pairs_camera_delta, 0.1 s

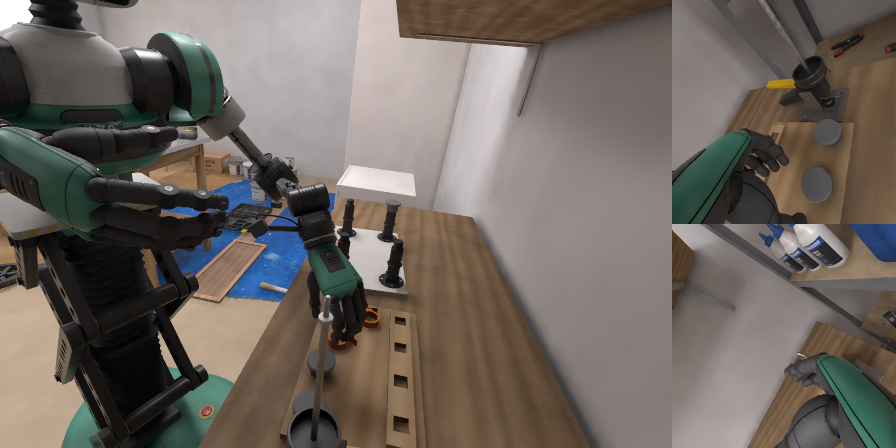R -144 -54 308, 72 -21 67, 59 68 -43, 96, tips 15 -12 123, 21 106 124, 4 106 125, -13 107 122, -28 104 102. L -16 176 560, -7 91 42, -56 -38 74, 56, tips 15 -11 124, 21 -82 125, 4 -82 125, -13 -83 122, -27 -85 109. Base. Camera 503, 9 -90 -42

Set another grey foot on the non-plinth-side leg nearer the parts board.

R: position x=+0 y=+0 z=+0 rotation rx=+0.0 ry=+0.0 rz=-0.1 | L: position x=-6 y=+12 z=-13 rotation rx=+0.1 ry=+0.7 rz=+1.9 grip=-1 thumb thumb_x=+0 thumb_y=+0 thumb_z=+0 index index_x=+0 index_y=+0 index_z=+0 middle middle_x=+0 middle_y=+0 middle_z=+0 ring ring_x=+0 ring_y=+0 ring_z=+0
